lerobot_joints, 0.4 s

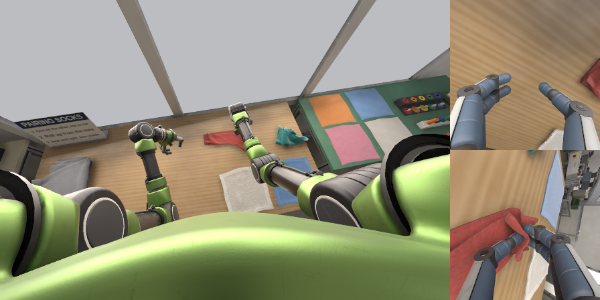R joints -12 22 66 -6 -101 154, 473 -196 840, -65 -50 -58, -46 -35 82, 0, tips 0 -10 145, 12 6 147, -12 6 147. L joints 13 -2 113 39 -98 114, 462 243 901, 0 1 -100, 45 -89 -1, 45, tips 0 32 145, 12 -31 146, -12 -31 146. Torso joints 670. Base. Head -5 66. Camera 93 -5 1653, 40 -4 -91, -9 -100 0
{"right_j1.pos": -12.3, "right_j2.pos": 21.9, "right_j3.pos": 65.9, "right_j4.pos": -6.2, "right_j5.pos": -101.0, "right_j6.pos": 154.3, "right_grip.pos": 0, "right_thumb_x.pos": 0.0, "right_thumb_y.pos": -9.8, "right_thumb_z.pos": 145.1, "right_index_x.pos": 11.5, "right_index_y.pos": 5.7, "right_index_z.pos": 147.2, "right_middle_x.pos": -11.5, "right_middle_y.pos": 6.1, "right_middle_z.pos": 147.4, "left_j1.pos": 13.4, "left_j2.pos": -2.0, "left_j3.pos": 113.4, "left_j4.pos": 38.7, "left_j5.pos": -97.9, "left_j6.pos": 113.7, "left_grip.pos": 36, "left_thumb_x.pos": 0.0, "left_thumb_y.pos": 31.7, "left_thumb_z.pos": 145.1, "left_index_x.pos": 11.5, "left_index_y.pos": -30.8, "left_index_z.pos": 146.5, "left_middle_x.pos": -11.5, "left_middle_y.pos": -30.6, "left_middle_z.pos": 146.5, "t1.pos": 670.3, "forward.pos": 0.0, "left.pos": 0.0, "turn_left.pos": 0.0, "pan.pos": -5.0, "tilt.pos": 65.9}

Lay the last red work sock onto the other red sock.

{"right_j1.pos": -13.8, "right_j2.pos": 28.9, "right_j3.pos": 50.8, "right_j4.pos": -8.7, "right_j5.pos": -99.3, "right_j6.pos": 156.4, "right_grip.pos": 0, "right_thumb_x.pos": 0.0, "right_thumb_y.pos": 3.3, "right_thumb_z.pos": 139.4, "right_index_x.pos": 11.5, "right_index_y.pos": -6.2, "right_index_z.pos": 141.5, "right_middle_x.pos": -11.5, "right_middle_y.pos": -5.1, "right_middle_z.pos": 142.1, "left_j1.pos": 13.5, "left_j2.pos": -2.1, "left_j3.pos": 113.4, "left_j4.pos": 38.7, "left_j5.pos": -97.9, "left_j6.pos": 113.7, "left_grip.pos": 36, "left_thumb_x.pos": 0.0, "left_thumb_y.pos": 31.4, "left_thumb_z.pos": 145.0, "left_index_x.pos": 11.5, "left_index_y.pos": -30.6, "left_index_z.pos": 146.4, "left_middle_x.pos": -11.5, "left_middle_y.pos": -30.7, "left_middle_z.pos": 146.4, "t1.pos": 670.3, "forward.pos": 0.0, "left.pos": -0.1, "turn_left.pos": 0.0, "pan.pos": -4.9, "tilt.pos": 65.9}
